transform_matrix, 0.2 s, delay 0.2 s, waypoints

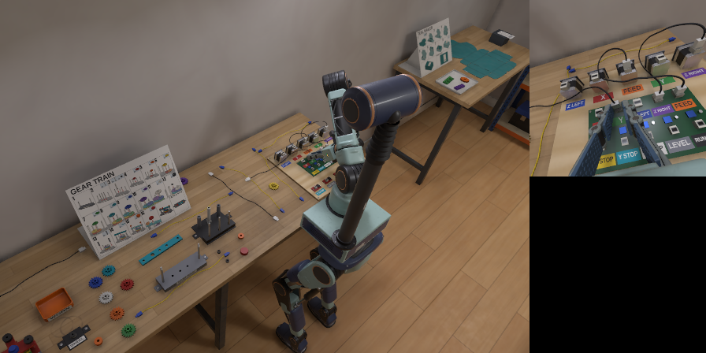R 410 -261 53, 71 2 -71, 2 -100 -2, 22. Base. Camera -468 1003 1384, 48 -52 -71, -66 -75 9
matrix: 0.707 0.020 0.707 0.410 0.003 -1.000 0.025 -0.261 0.707 -0.015 -0.707 0.053; gripper: 0.022
base: 0.000 0.000 0.000

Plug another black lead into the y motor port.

matrix: 0.715 0.018 0.699 0.408 0.002 -1.000 0.024 -0.261 0.700 -0.016 -0.714 0.055
